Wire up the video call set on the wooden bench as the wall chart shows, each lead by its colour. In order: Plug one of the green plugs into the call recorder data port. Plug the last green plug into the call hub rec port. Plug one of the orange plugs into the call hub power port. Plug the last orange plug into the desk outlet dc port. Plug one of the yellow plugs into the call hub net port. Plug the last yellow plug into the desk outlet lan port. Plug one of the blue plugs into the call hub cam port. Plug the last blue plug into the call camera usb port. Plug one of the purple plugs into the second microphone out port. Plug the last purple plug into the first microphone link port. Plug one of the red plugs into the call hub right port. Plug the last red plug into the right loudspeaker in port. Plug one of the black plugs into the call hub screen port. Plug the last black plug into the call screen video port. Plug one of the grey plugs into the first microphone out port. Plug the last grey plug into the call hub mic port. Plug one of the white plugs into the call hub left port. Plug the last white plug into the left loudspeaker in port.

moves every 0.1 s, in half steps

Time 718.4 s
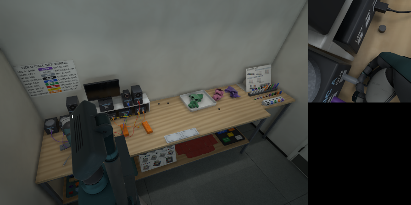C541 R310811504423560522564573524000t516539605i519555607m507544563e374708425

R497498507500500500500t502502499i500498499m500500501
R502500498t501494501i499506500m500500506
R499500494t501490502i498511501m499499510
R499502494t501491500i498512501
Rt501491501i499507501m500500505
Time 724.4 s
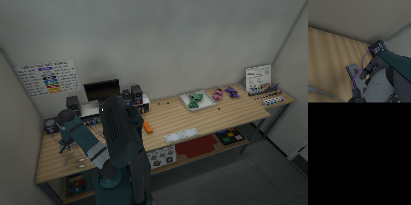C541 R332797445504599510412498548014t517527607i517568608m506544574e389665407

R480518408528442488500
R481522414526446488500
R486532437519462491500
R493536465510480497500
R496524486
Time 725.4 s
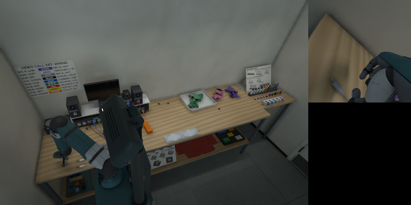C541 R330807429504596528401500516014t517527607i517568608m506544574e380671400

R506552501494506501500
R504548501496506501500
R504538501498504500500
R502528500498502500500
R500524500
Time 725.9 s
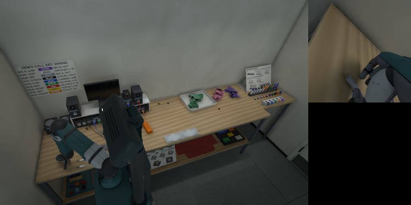C541 R330818430505597525402500520014t517527607i517568608m506544574e376680403

R500524500
R500514500
hold
hold
hold
R500502500t501505500i501495500
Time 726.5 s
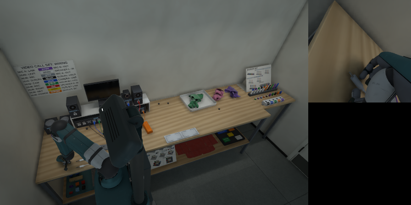C541 R330820430505597525402500520014t517527607i517568608m506544574e375683404

R500504500
Rt500504500i500495500
Ri500495501
hold
Rt500502500i501495501
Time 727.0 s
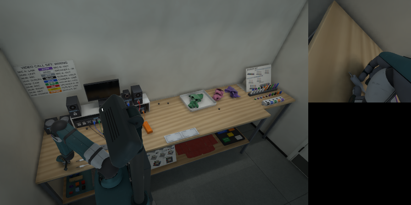C541 R330820430505597525402500520005t517532607i518560608m506544574e375683404

Rt500503500i500495500
Rt500503500i500495500
Rt500499499i500499500
Rt501502498i501497498m500500499
R502504500498502500500t501505497i501495497m500500497
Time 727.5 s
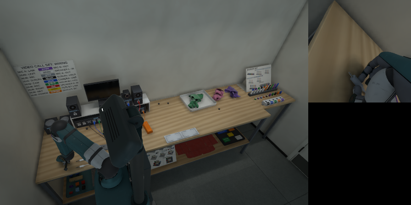C541 R330820430505597525402500520002t518533606i519557607m506544574e375683404

R502502500490512503500t501508496i501493496
R500502500483524505500m500500497
R498502500477532508500t500506498i501493498m500500497
R496502501473538510500t500505498i501494498m500500497
R496502501474538512500t500504499i501495498m500500497
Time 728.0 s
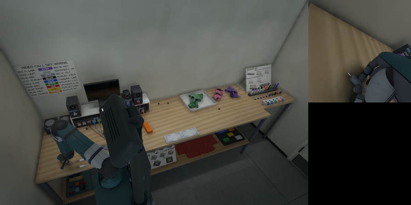C541 R330821429502600505410500544000t518535606i519556607m506544569e376683404

R496502503476538514500t500505498i501495497m500500497
R498502500476538516500t501506498i501494497m500500497
R498502500476538516500t501507497i501493496m500500497
R496502499479538519500m500500497
R496504499479538521500m500501498
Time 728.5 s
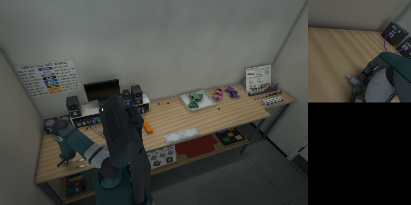C541 R328820428485598486431500572000t517535606i519556607m507544564e376684406

R498504498481536523500m500501498
R498504498482534525500
R498504498482534529500
R495504497482532531500
R495506497483530533500
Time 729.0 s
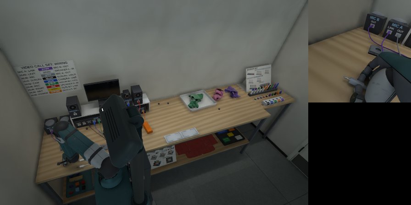C541 R326820427460589480454500589001t517535606i519556607m507545563e375688407

R495504497485528535500
R496504499487524534500
R496504499490518530500
R498504498494510517500
R500504498497504507500
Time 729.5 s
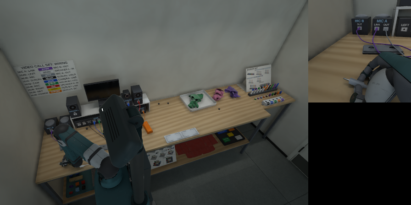C541 R325820427435573481472500596001t517535606i519556607m507545562e373696407

hold
hold
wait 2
Rt501506497i501494497
Rt501504498i501495498
Rt501502499i501497499
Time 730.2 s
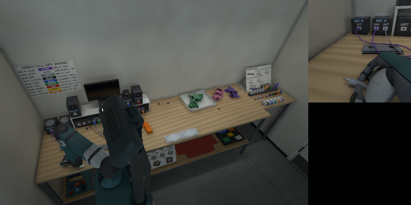C541 R324820427434573481472500596001t517535606i519556607m507545562e373696407

Rt501501500m500500501
Ri500498499m500500502
Rt500501500i500498499m500499503
Rt499500500m500499504
Ri500498500m500499504
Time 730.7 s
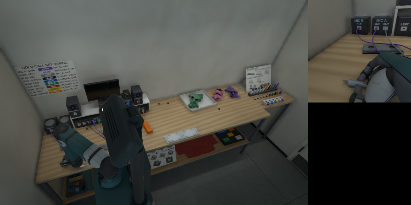C541 R324820427434573481472500596001t518534606i519557607m507544566e373696407

Rt500501499i500498499m500500504
Rt500503499i501495498m500500502
Rt501508496i502492496m500500499
Rt501509496i502491496m500500497
R500498500
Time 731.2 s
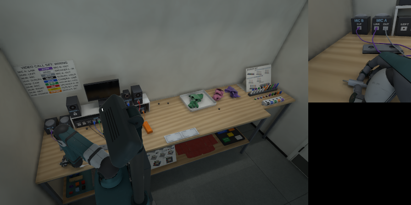C541 R324820427434573481472500596001t518534606i520556608m507544567e373696407

R500480500m500500497
R500460500t500507496i500493496m500500497
R500452500t500505498i499495498
R500458500t500504498i500496498m500501498
R498476498
